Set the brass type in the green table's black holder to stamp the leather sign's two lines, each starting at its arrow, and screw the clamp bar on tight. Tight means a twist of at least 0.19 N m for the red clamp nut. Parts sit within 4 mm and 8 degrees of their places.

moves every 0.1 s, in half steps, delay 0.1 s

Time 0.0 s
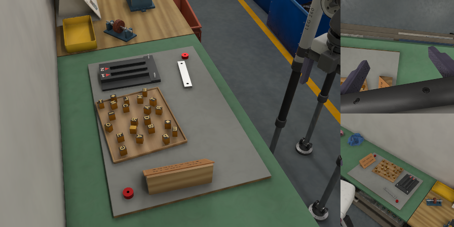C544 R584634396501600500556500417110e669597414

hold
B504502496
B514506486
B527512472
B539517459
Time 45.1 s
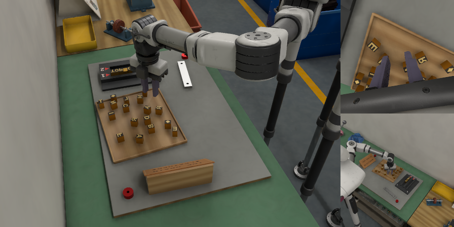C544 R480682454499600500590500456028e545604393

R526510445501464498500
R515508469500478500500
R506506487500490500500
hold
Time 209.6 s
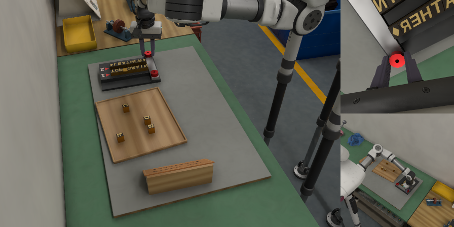C544 R472687523500600500403500525026e503599444

R500500500500620500500
R500500500499620502500
R500500500499618502500
R500500500499618502500
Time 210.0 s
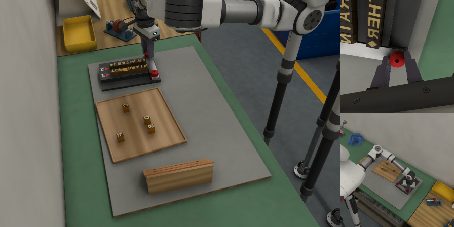C544 R472687523500600500458500591026e503602443

R500500500499620502500
R500500500499620502500
R500500500499620502500
R500500500501620502500
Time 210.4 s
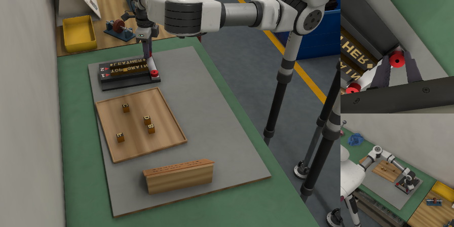C544 R472687523500600500543500590026e503605442

R500500500501620502500
R500500500499620502500
R500500500499620502500
R500500500499620502500
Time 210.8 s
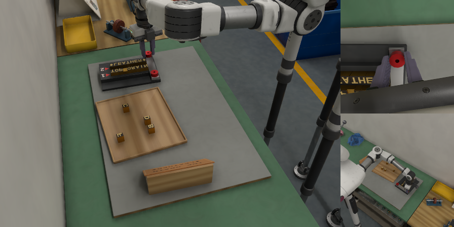C544 R472687523500600500597499523026e503608441

R500500500499620502500
R500500500499620502500
R500500500501620502500
R500500500501620502500
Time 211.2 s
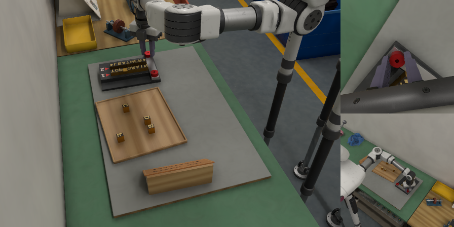C544 R472687523501600500579499439026e502610441

R500500500501620502500
R500500500501620502500
R500500500501618502500
R500500500501618502500
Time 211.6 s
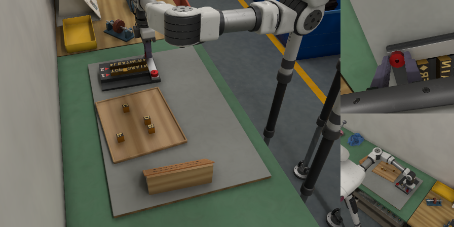C544 R472687523501600499503499400026e502611441

R500500500502620501500
R500500500502620501500
R500500500502612501500
R500500500502570501500
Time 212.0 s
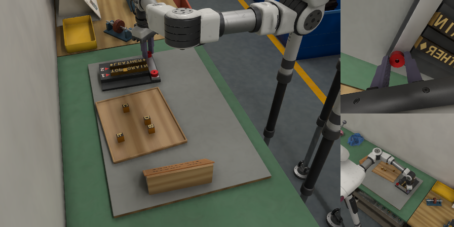C544 R472687523500600499425500434026e502612440

R500500500502526501500
hold
hold
R500500500500500500510
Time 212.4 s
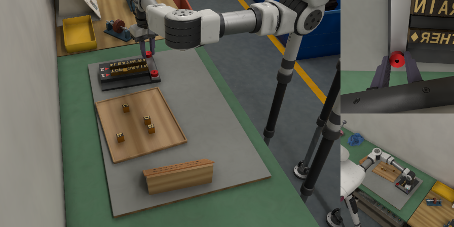C544 R472687523500600500413500451026e503613440

hold
hold
hold
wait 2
R500500500500492500500
